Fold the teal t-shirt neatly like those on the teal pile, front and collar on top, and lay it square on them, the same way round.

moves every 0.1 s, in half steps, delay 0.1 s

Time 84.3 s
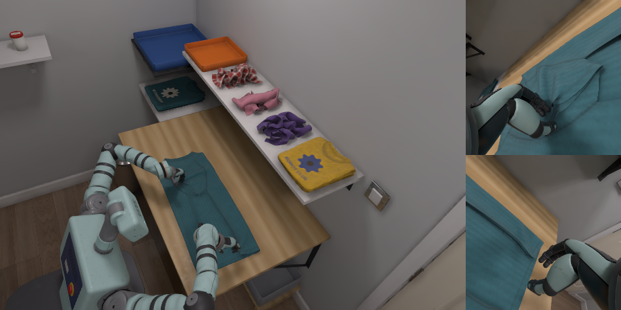C546 R516809418500600500596500526035t513515604i518563605m503563605e492746338 L455824518500600500448500414017t513477604i517449605m503447605e374784528

L500496502t500496500i500505500m500505500
Lt500496500i500506500m500505500
Lt500496500i500506500m500506500
Lt500496500i500507498m500506499
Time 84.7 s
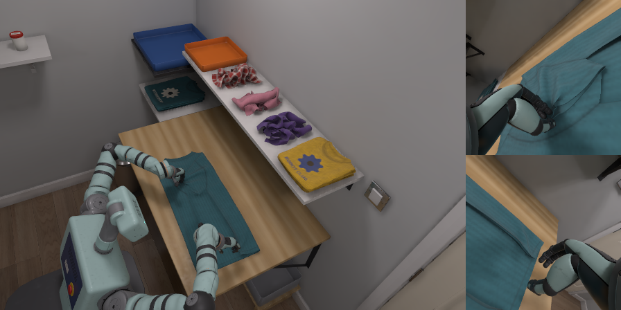C546 R516809418500600500596500526035t513515604i518563605m503563605e492746338 L456825518500600500448500414007t513473604i518454606m503453606e374785528

Lt500495500i500506498m500506500
Lt500495500m500505500
Lt500494500
Lt500493499
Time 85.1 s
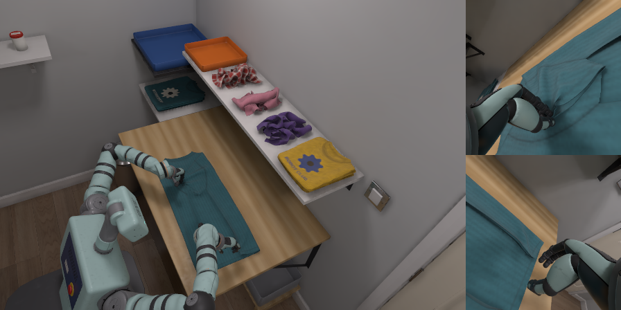C546 R516809418500600500596500526035t513515604i518563605m503563605e492746338 L456825518500600500448500414000t513471605i518459605m503460606e374785528

Lt500491499
L498496500t500492499i499500500
L495490503500504500500t502485494i499507497m500505497
L491484505500508500500t503474488i498515493m501508495
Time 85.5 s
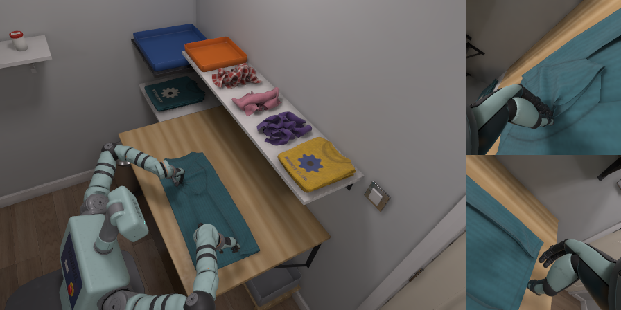C546 R516809418500600500596500526035t513515604i518563605m503563605e492746338 L456824519500600500448500415000t512467606i518458605m503461606e373784528

L489482506500508500500t505468483i497521489m502511494
L487484506502510498500t505474485m502509495
L485490506503510496500m502509494
L483494508505510497500t505476486
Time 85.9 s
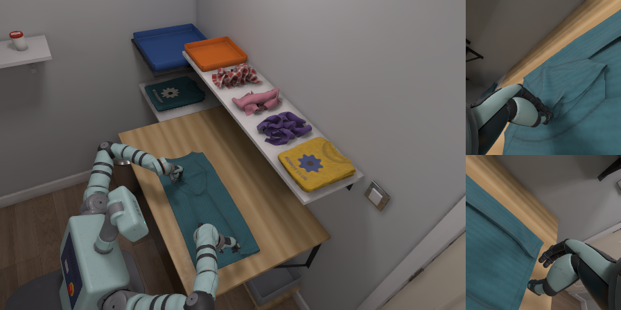C546 R516809418500600500596500526035t513515604i518563605m503563605e492746338 L454822520500600500443500418000t511459603i518462604m503463605e369782527

L483498506505510497500
L483498506505510497500t501505502i500496501m500496500
L483498504505510497500
L484498502505510497500
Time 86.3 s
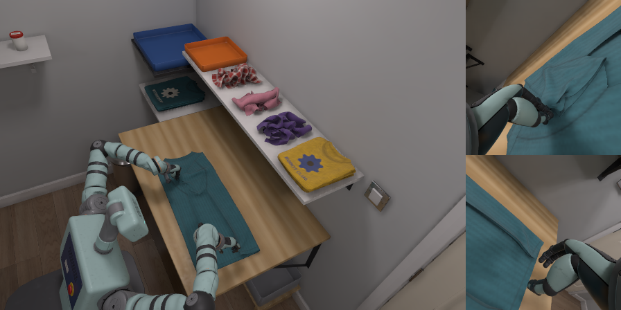C546 R516809418500600500596500526035t513515604i518563605m503563605e492746338 L450822522503600504437505423000t511459603i518461604m503462605e362779526

L486500502505508497500t503489495i498510496m501503498
L488500500502506498500t502492497i499508497m500502499
Lt501500499i500504499m500499500
Lt501502500i500501500m500499501
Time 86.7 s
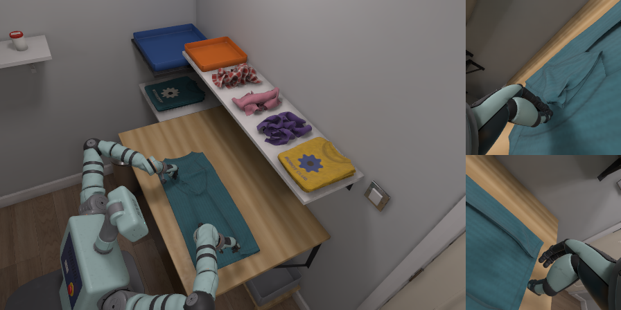C546 R516809418500600500596500526035t513515604i518563605m503563605e492746338 L447822523505600506432508427000t511459603i518459605m503460604e357775524

Lt500502500m500499501
Lt500503500i500501500
Lt500502500
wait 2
Lt499500500
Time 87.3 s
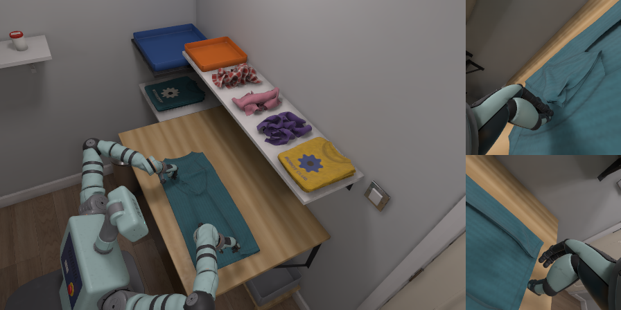C546 R516809418500600500596500526035t513515604i518563605m503563605e492746338 L447822523505600506432508427000t511461602i519459605m503460605e356775524

hold
Lm499498501
Lt499501500
hold
Li500499500
R498494498 L498494498502500498500
R496480497e502496498 L496480497t500501499e500494500
R495460495502500498500e501484496 L496462497500500498500e500484500
R495446495e497470495 L494446497500500498500t499501500i501498501e500478502
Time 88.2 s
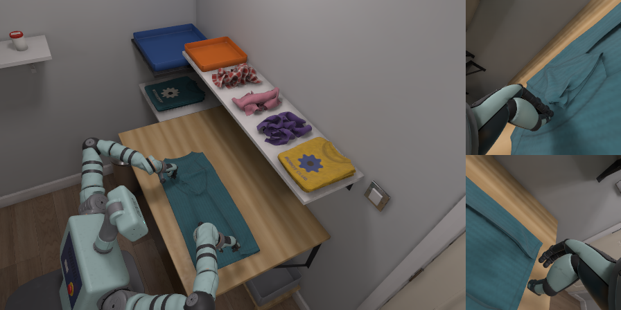C546 R516806418500600500596500527035t513515604i518563605m503563605e492745338 L447820523506600507432509427000t511462602i519460605m502459605e356774523

R495442495e494464499 L494440497e502478502
R498454498e495468503 L498452498e506482503
R502466500e495470505 L502464500e508484501
R502472500e495472505 L502472500e506486501
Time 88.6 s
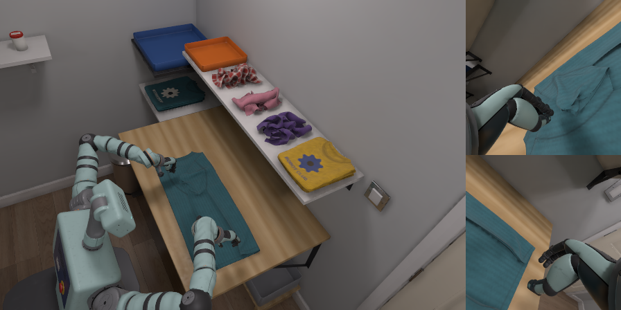C546 R515795417501600501596499526035t513515604i518563605m503563605e490737336 L447808523507600507432510427000t511462602i520458606m502458606e355767523

R500470498e495474503 L500470498i500501500e504486501
R498468498e495474503 L498468498e504486499
R500472498e497478506 L498470498e506488499
R502486498500500500500e501484506 L500482498500500502500e508494499
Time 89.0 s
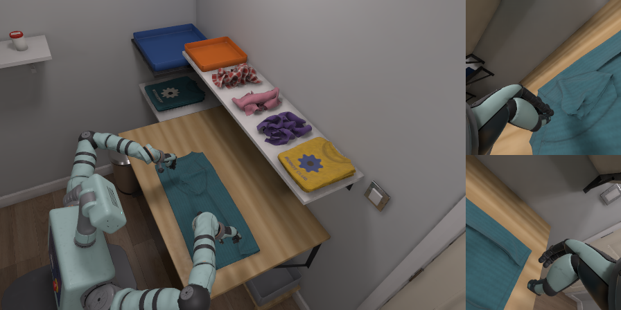C546 R516788417501600500596499527035t513515604i518563605m503563605e488731337 L447802523507600507432510427000t511462602i520458605m502458606e355763523

R502498498500500502500e505494509 L502498500t499500500i499500500e510502499
R500502500 Lm500501499
R500502498 Li499501500
R500496498
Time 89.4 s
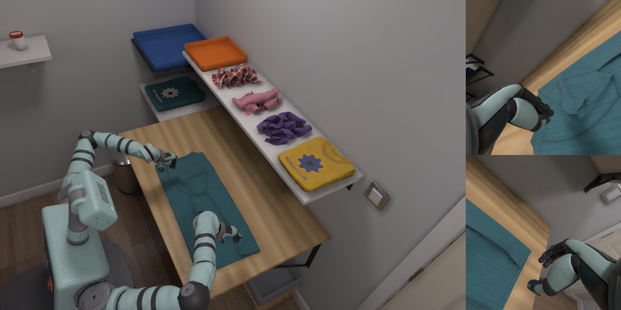C546 R516788418500600500596500526035t513515604i518563605m503563605e488728338 L447802523506600506432508427000t510462602i519458606m502458606e356762522

hold
B500500498
B502503489
B506507475
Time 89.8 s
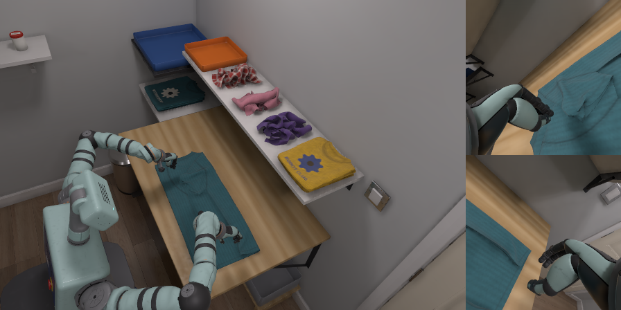C546 R517788416500600500597500525035t513515604i518563605m503563605e488728336 L449801522506600506431509428000t510462602i519459605m502458605e358761523

B510510461
B512513448
B515516438
B516517433
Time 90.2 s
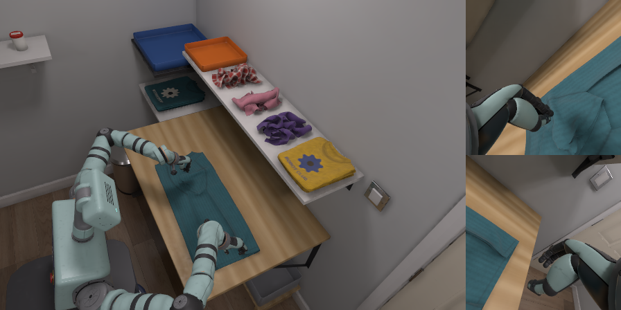C546 R522788403500600500599500513035t513515604i518563605m503563605e484728329 L468802517507600505422509437000t510462602i519459605m502458605e374762528

B516518432
B516517434
B515515440
B512513450
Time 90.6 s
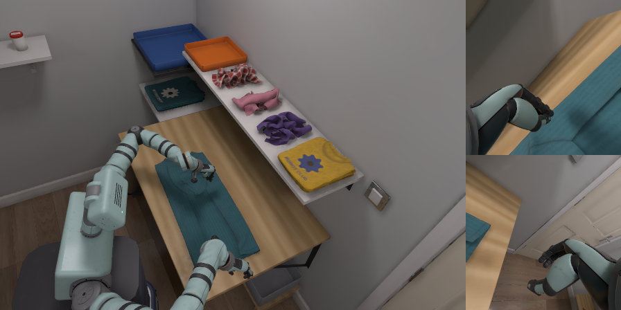C546 R526788381500600500600500492035t513515604i518563605m503563605e474728316 L497801504508600504411509455000t510462602i519459605m502458605e407761534

B509510462
B505506477
hold
hold
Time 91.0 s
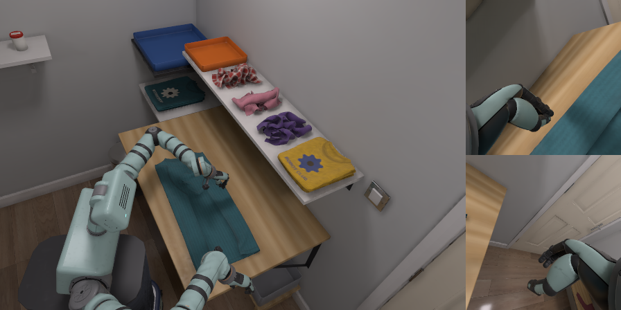C546 R526788370500600500598500482035t513515604i518563605m503563605e467728310 L510802495508600503407509464000t510462602i519459605m502458605e426761534

Li499501500
hold
hold
hold
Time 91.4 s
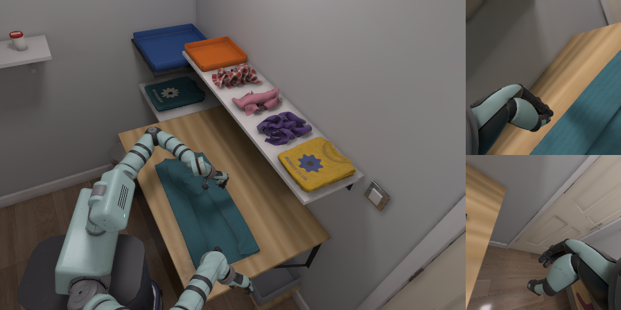C546 R526788370500600500598500483035t513515604i518563605m503563605e466728310 L509801495508600503407509463000t510462602i518459605m502458605e426761534

Lm501501500
hold
hold
hold
R493502505500504500500t500498500i500502500m500502500 L504500486500508500500i500501500m500500499
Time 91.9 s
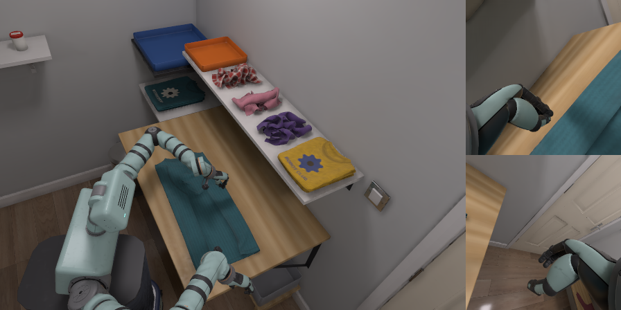C546 R526788371500600500598500483035t513515604i518563605m503563605e467728310 L509801495508600503407509463000t510462602i518458605m503458606e426761534

R486508510500506500500 L510502473500516500500t499508502i501493502m499493501
R484510514500506500500 L515502468500520500500t499520502i502482502m498482501
R482510516500508500500 L515502464502520502500t499526502i502479501m499481501
R479512517500510500500 L516504460502522502500t500520500i500482499m500482499
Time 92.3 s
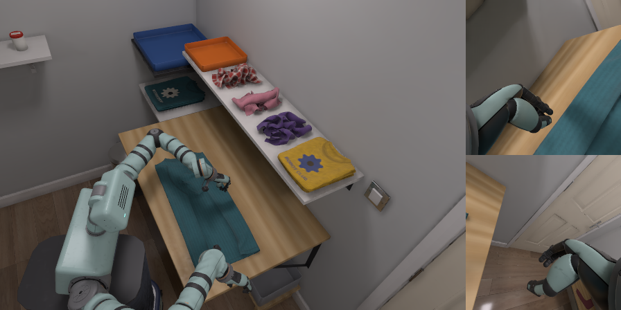C546 R524790373500600500598500479039t513514604i518565605m503565606e468728312 L511802491508600503404509473005t509469603i519452607m502451606e429764533

R477514517500510500500 L518504458500526500500t501510500i498492498m502490499
R477514519500512500500 L518506456500528500500t502503500i498494498
R477514521500512500500 L521506454500528502500
R477516521500512500500 L523506451500530502500
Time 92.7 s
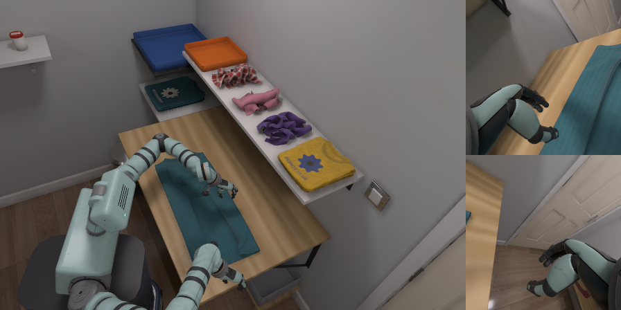C546 R520793377500600500596500471039t513514604i518565605m503565606e470728317 L516804482507600502401507491040t510488604i518436606m503434606e435769530

R475518523500512500500 L524506449500530500500t501500500
R475518523500512500500 L522506447500530500500
R475516523500512500500 L524506447500532500500m500501500
R472516524500514500500 L524506447500532502500t501499501i500501500
